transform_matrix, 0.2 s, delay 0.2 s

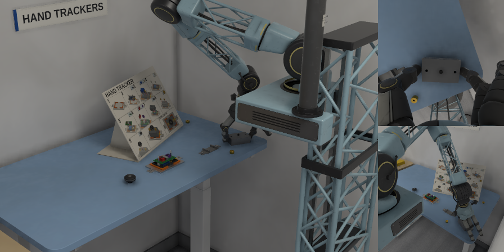R 459 -210 879, 20 -11 -97, -50 -87 0, 91, tips 0 -60 176, 30 125 157, 0 54 178, -30 124 157. Base. Camera -758 1565 1791, 60 -71 -38, -77 -64 0
matrix: 0.844 -0.500 0.196 0.459 -0.487 -0.866 -0.112 -0.210 0.226 -0.001 -0.974 0.879; gripper: 0.091; thumb: 0.000 -0.060 0.176; index: 0.030 0.125 0.157; middle: 0.000 0.054 0.178; ring: -0.030 0.124 0.157
base: 0.000 0.000 0.000

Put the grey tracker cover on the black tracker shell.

matrix: 0.844 -0.499 0.196 0.459 -0.487 -0.866 -0.112 -0.209 0.226 -0.001 -0.974 0.884; gripper: 0.070; thumb: 0.000 -0.055 0.176; middle: 0.000 0.046 0.178
